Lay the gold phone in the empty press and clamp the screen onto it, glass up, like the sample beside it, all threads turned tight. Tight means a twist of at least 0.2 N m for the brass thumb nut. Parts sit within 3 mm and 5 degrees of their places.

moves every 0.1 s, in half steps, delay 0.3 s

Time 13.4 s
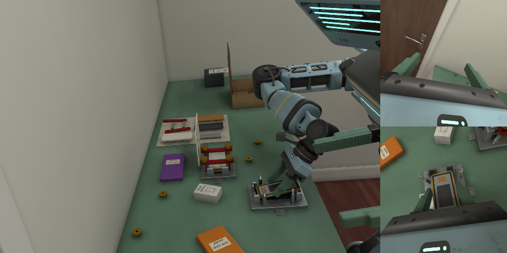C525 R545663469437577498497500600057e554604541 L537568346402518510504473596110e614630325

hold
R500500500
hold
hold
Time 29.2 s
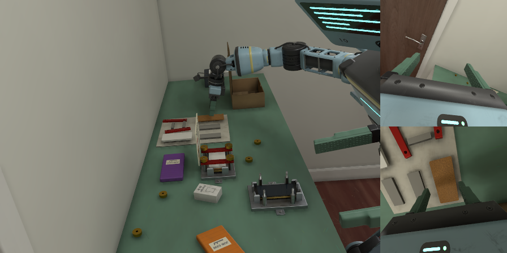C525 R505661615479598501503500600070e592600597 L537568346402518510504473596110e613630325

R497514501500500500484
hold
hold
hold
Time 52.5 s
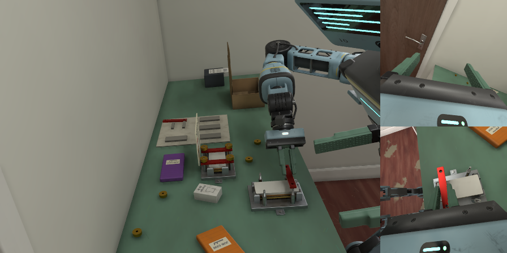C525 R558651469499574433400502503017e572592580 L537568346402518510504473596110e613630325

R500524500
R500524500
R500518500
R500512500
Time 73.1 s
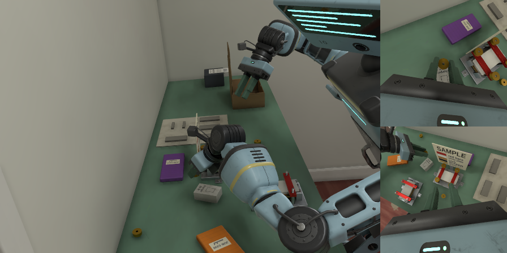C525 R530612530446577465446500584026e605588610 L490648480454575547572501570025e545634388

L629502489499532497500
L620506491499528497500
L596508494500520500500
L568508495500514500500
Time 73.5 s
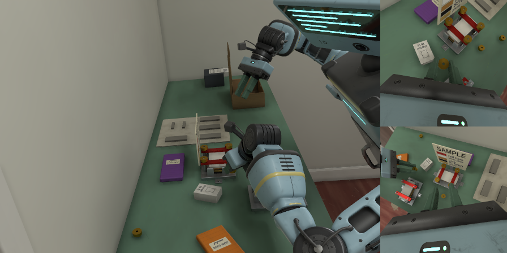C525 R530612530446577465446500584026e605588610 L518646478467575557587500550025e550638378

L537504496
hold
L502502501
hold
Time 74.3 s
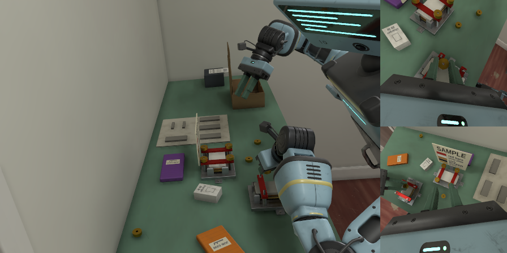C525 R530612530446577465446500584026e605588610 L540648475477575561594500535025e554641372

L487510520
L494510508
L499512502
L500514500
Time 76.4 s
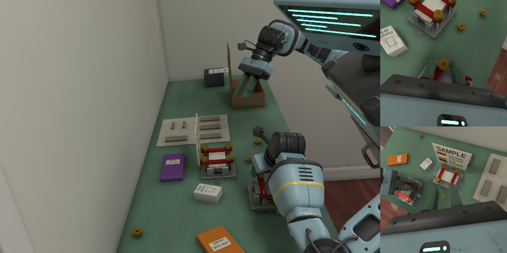C525 R530612530446577465446500584026e605588610 L536654482477575562594500535036e554644377

L500508500448466473500
L501506498440450463500e442432612
L503506497445436456500e446402594
L504504495454424456500e453384567
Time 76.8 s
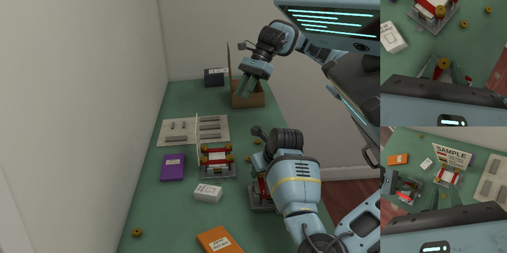C525 R530612530446577465446500584026e605588610 L536655481478582552592499540036e550642382

L502502494468412462500e468396543
L502498496486400477500e486444518
L500498500497394492500
L500500500501390498500
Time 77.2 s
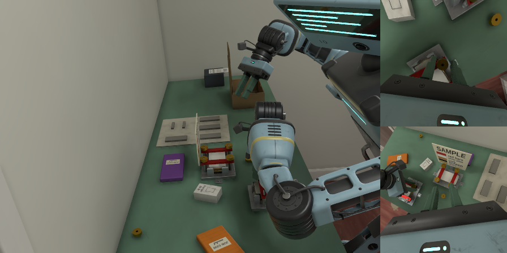C525 R530612530446577465446500584026e605588610 L536656481492599508564499577036e539623402

L500500500500388500500
L500500500500386500500
L500500500500386500500
L500500500501388498500
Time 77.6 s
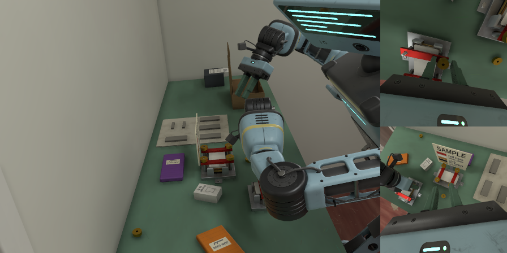C525 R530612530446577465446500584026e605588610 L536656480500600500492500600036e538617405

L500500500501402498500
L500502500498444499500
L500500500498480499500
hold
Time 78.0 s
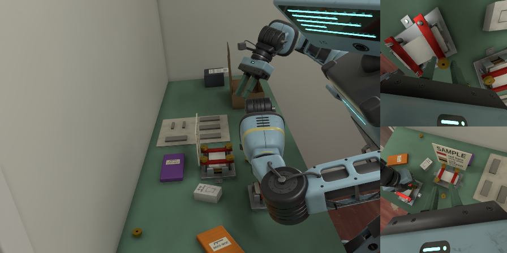C525 R530612530446577465446500584026e605588610 L536656480500600500420500560036e538620405

L500500500
L500500500502516501485e496480494
L500498500502558501500e487432485
L500496500499596502500e485412485
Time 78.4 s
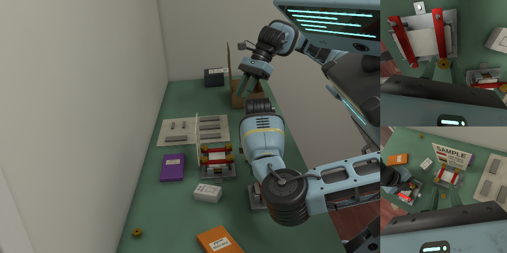C525 R530612530446577465446500584026e605588610 L536656480500600500407500538036e539621406

L498496499499612502500
L498498499502616501500
L498498499502616501500
L498498499501616503500
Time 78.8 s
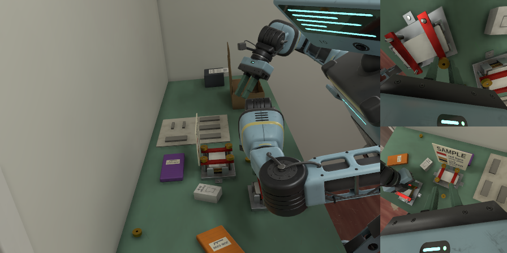C525 R530612530446577465446500584026e605588610 L536656480500600500428500570025e537610404

L497498501501616503500
L497498501501616503500
L499498502501616503500
L499498502502614501500
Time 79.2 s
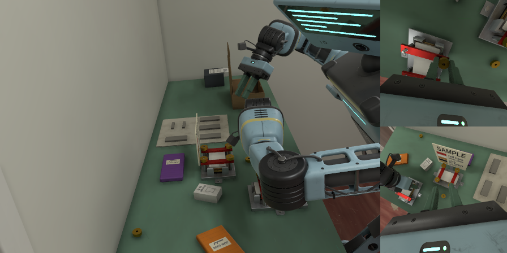C525 R530612530446577465446500584026e605588610 L536656480501600500505500600025e536608403

L498498504502614501500
L498498504502616501500
L500498504502616501500
L500498504504614502500
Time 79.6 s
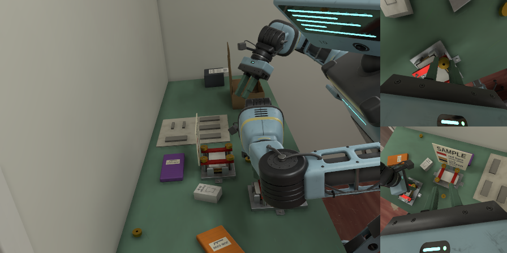C525 R530612530446577465446500584026e605588610 L536656480500600499579500561025e536607403

L500498504504616502500
L500498504502616501500
L503498503502616501500
L503498503502616501500
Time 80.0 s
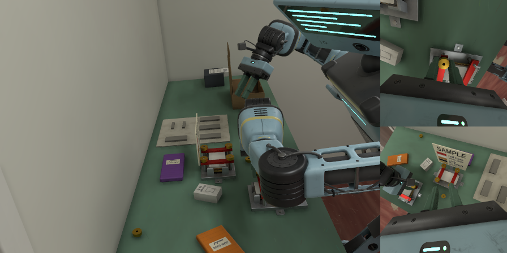C525 R530612530446577465446500584026e605588610 L536656480500600499598500481025e536606403

L503498503502616501500
L503498503502616501500
L504498502502616501500
L504498502502616501500
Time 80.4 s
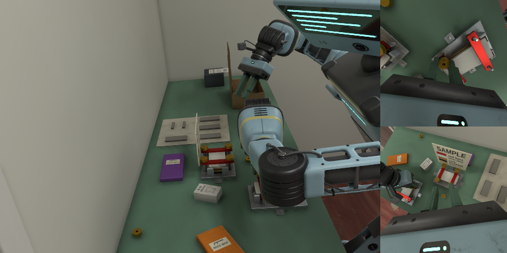C525 R530612530446577465446500584026e605588610 L536656480500600500550500413025e536605403

L504498502500616500500
L504498502500616500500e499490502
L502498501500600500510
L503496499500522500508
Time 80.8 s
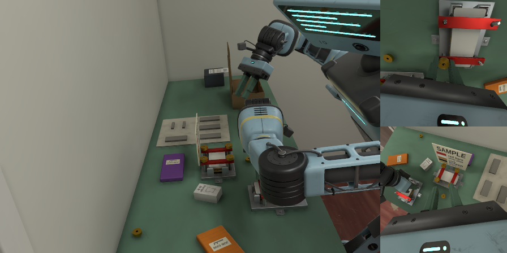C525 R530612530446577465446500584026e605588610 L536656480500600500467500406025e536605403

L503496499500436500500
L500500500500394500500
L500502500500384500500
L500500500501384498500
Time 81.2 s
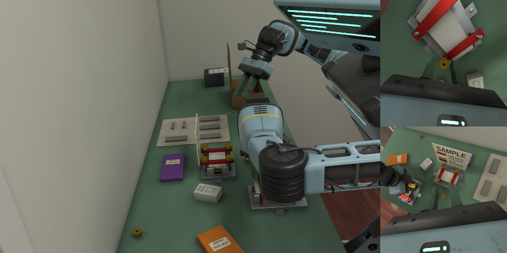C525 R530612530446577465446500584026e605588610 L536656480500600500421500438033e536603403

L500500500499384497500
L500500500499384497500
L500500500500384500500e500496500
L500500500500386500500
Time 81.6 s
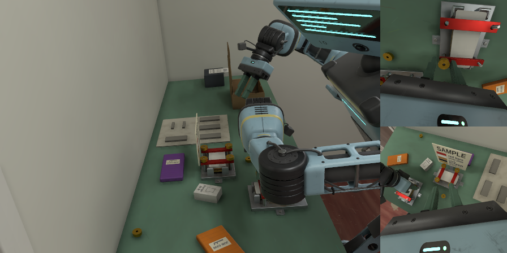C525 R530612530446577465446500584026e605588610 L536656480500600500491500400033e536604403

L500500500500386500500
L500500500499384497500
L500500500501386498500
L500500500500384500500
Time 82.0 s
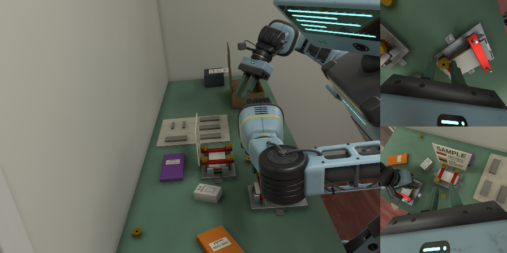C525 R530612530446577465446500584026e605588610 L536656480500600500569500428033e536604403

L500500500498384499500
L500500500499384497500
L500500500500386500500
L500500500500386500500e500498500
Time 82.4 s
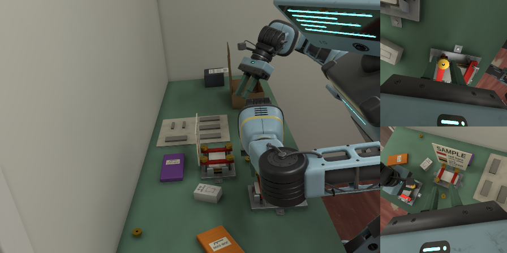C525 R530612530446577465446500584026e605588610 L536656480500600500600500505033e536606403

L500500500499386497500
L500500500499384497500
L500500500498384499500
L500500500500386500500
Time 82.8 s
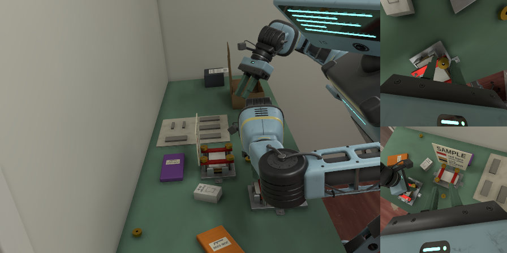C525 R530612530446577465446500584026e605588610 L536656480500600500562500579033e536606403

L500500500500384500500
L500500500498384499500
L500500500499386497500
L500500500501392498488e500500500
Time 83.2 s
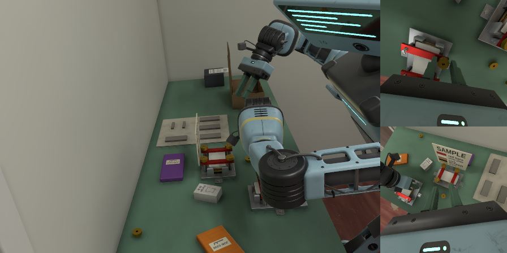C525 R530612530446577465446500584026e605588610 L536656480500600500481500598033e536608403

L500500500500462500500
L500500500499552502500
L500500500499602502500
L500500500502614501500
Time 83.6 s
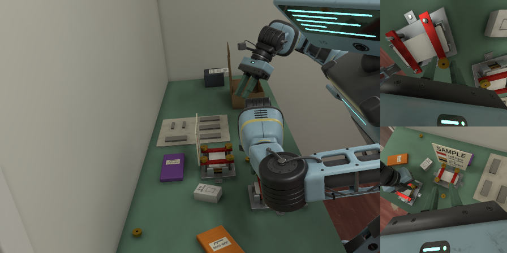C525 R530612530446577465446500584026e605588610 L536656480500600500414500551027e536609403

L500500500502614501494
L500500500501616503500
L499500502501616503500
L499500502502616501500
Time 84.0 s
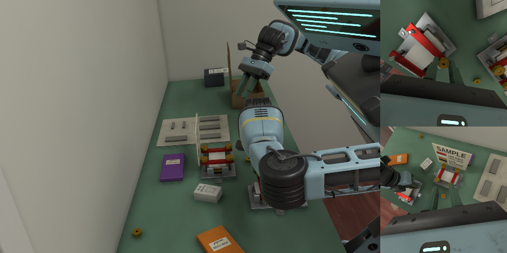C525 R530612530446577465446500584026e605588610 L536656480501600500465500594026e536607403

L499500502502616501500
L499500502502616501500
L499500502502616501500
L499500502502614501500
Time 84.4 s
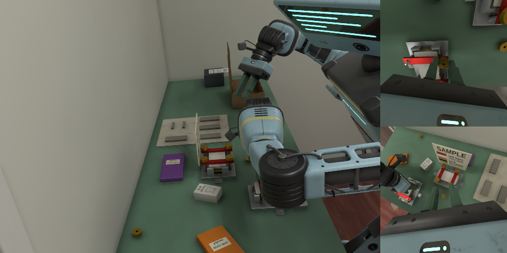C525 R530612530446577465446500584026e605588610 L536656480500600500539500592026e536607403

L501500503502616501500
L501500503502616501500
L501500503502614501500
L501500503502616501500
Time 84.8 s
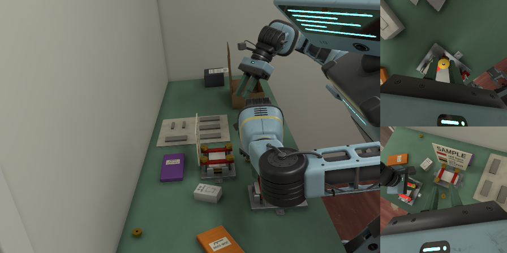C525 R530612530446577465446500584026e605588610 L536656480500600500595500531026e536606403

L501500503502616501500
L501500503502616501500
L501500503502614501500
L501500503502614501500
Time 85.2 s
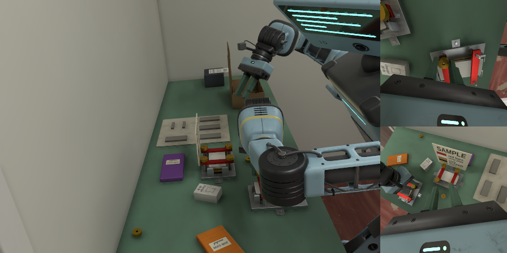C525 R530612530446577465446500584026e605588610 L536656480500600500586500449026e536605403

L501500503502616501500
L502500501502616501500
L502500501502616501500
L502500501502616501500
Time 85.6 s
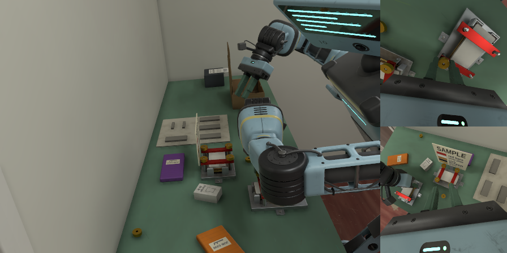C525 R530612530446577465446500584026e605588610 L536656480500600500518499402026e536605403

L502500501502614501500
L502500501502584501500
L502500501500540500500
hold
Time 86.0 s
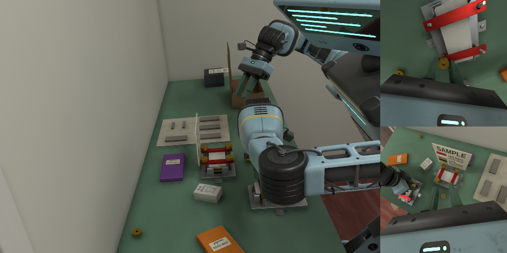C525 R530612530446577465446500584026e605588610 L536656480500600500437500423026e536604403

hold
L502500501500492500510
L502500501500452500506e500494500
L500500500500408500500
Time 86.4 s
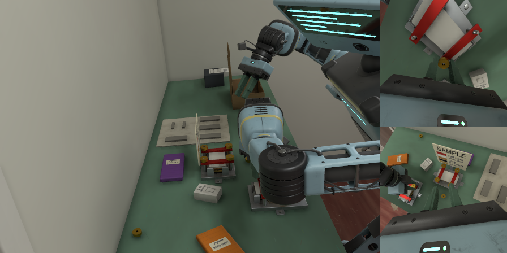C525 R530612530446577465446500584026e605588610 L536656480500600500412500452026e536604403

L500500500499388497500
L500500500499386497500
L500500500500384500500
L500500500500384500500
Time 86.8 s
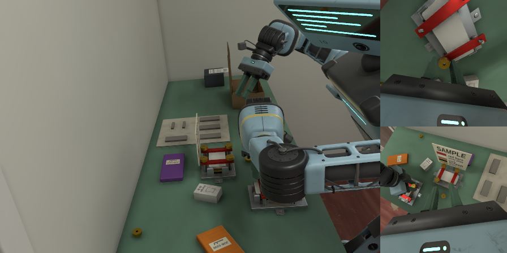C525 R530612530446577465446500584026e605588610 L536656480499600500433500425032e536603403

L498500499501384498500
L498500499501384498500e500498500
L500500500498386499500
L500500500498386499500
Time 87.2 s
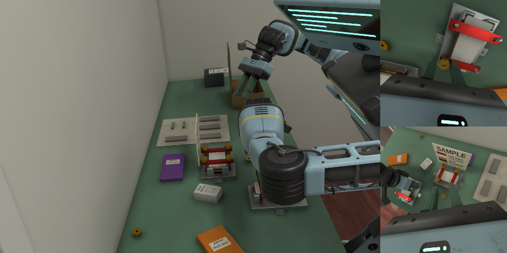C525 R530612530446577465446500584026e605588610 L536656480500600500513500401032e536605403

L500500500500384500500
L500500500501384498500
L500500500501384498500
L500500500498386499500
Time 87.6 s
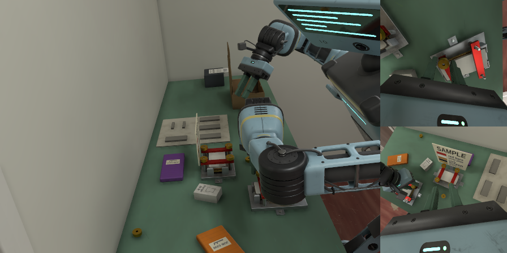C525 R530612530446577465446500584026e605588610 L536656480500600500583500444032e536605404

L500500500498384499500
L502500501500384500500e499496502
L500500500500384500500
L501500498501386498500
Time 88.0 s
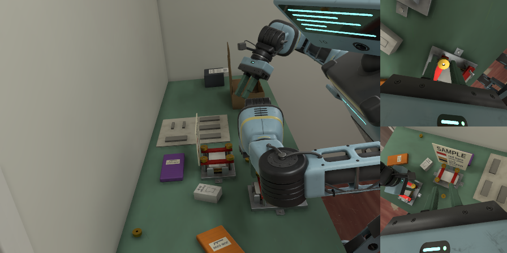C525 R530612530446577465446500584026e605588610 L536656480500600500596500526032e536606404

L500500500501386498500
L500500500498386499500
L500500500498386499500
L500500500500384500500
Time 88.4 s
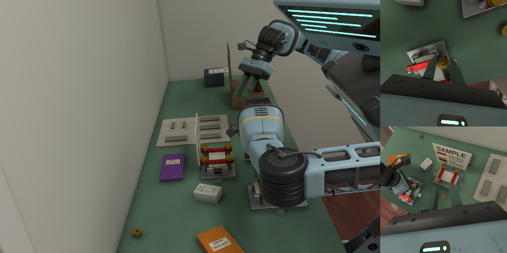C525 R530612530446577465446500584026e605588610 L536656480500600500543500590032e536606403

L500500500501384498500
L500500500501384498500
L500500500499392497488
L500500500498462499500
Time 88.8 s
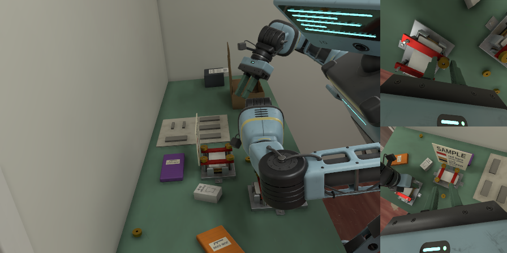C525 R530612530446577465446500584026e605588610 L536656480500600500461500592032e536608404

L500500500500552500500
L500500500501604503500e499486497
L500500500501614503500
L500500500499614502500
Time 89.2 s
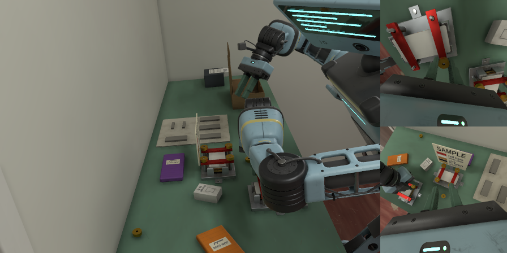C525 R530612530446577465446500584026e605588610 L536656480500600500413500550025e536609404

L500500500500616500500
L499500502502616501500
L499500502502614501500
L499500502502614501500
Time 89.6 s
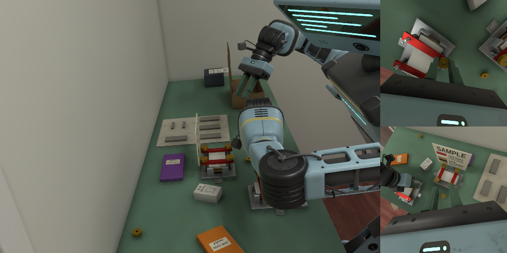C525 R530612530446577465446500584026e605588610 L536656480500600500476500597025e536607403

L499500502502616501500
L499500502502616501500
L499500502502614501500
L501500503502616501500
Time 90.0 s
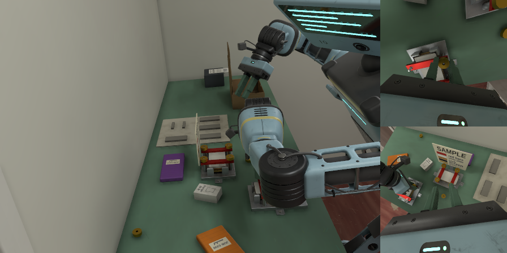C525 R530612530446577465446500584026e605588610 L536656480500600499557500582025e536606404

L501500503502616501500
L501500503502616501500
L501500503502614501500
L501500503502616501500
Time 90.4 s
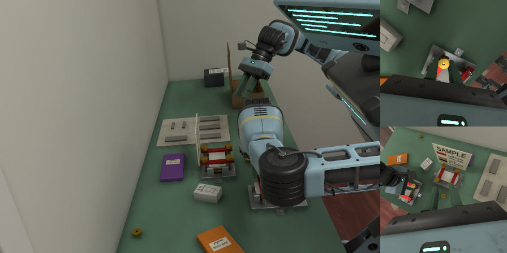C525 R530612530446577465446500584026e605588610 L536656480500600499599500510025e536606404

L501500503502616501500
L501500503502616501500
L501500503502616501500
L501500503502616501500
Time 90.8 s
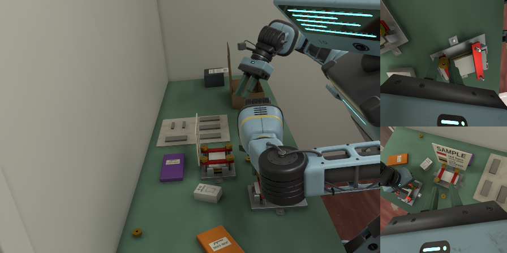C525 R530612530446577465446500584026e605588610 L536656480500600499573499432025e536605404

L502500501502616501500
L502500501503614499500
L502500501503614499500
L502500501502614501510
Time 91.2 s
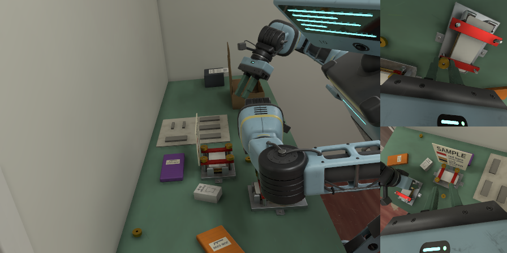C525 R530612530446577465446500584026e605588610 L536656480500600499496499400025e536604404

L502500501500556500508
L500500500500464500500e500494500
L500500500501404498500
L500500500501386498500
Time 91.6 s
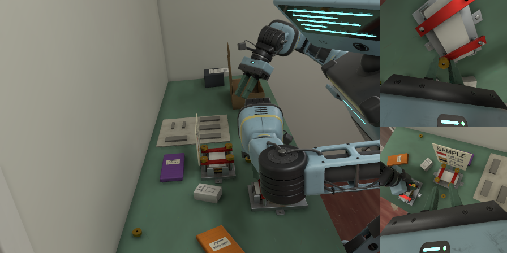C525 R530612530446577465446500584026e605588610 L536656480500600500422500437031e536604403

L500502500499386497500
L500500500498386499500
L500500500500384500500
L500500500500384500500
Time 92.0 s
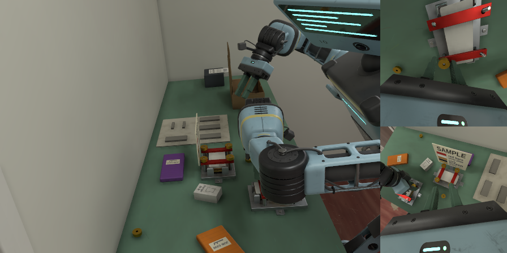C525 R530612530446577465446500584026e605588610 L536656480500600500463500407033e536604403

L500500500501384498500
L500500500501386498500e500498500
L500500500498384499500
L500500500498386499500
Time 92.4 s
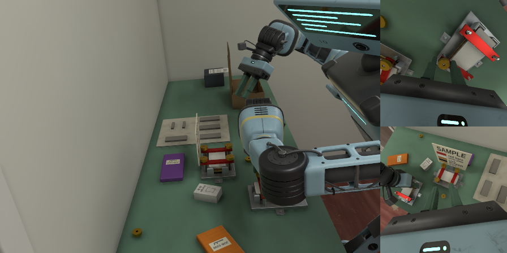C525 R530612530446577465446500584026e605588610 L536656480500600500546500411033e536605403

L500500500500386500500
L500500500501386498500
L500500500501384498500
L500500500498384499500
